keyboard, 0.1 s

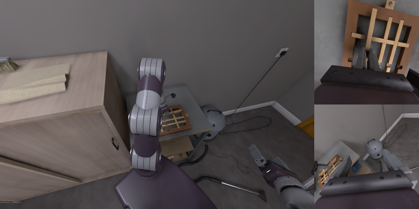R 444 493 151, 28 45 85, 87 24 -42, 94. L 73 672 500, 33 94 8, 25 0 -97, 11. Base. Head 47 49. Camera 1510, 0 76 65, 100 0 0

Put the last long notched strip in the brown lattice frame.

L> f2 x11
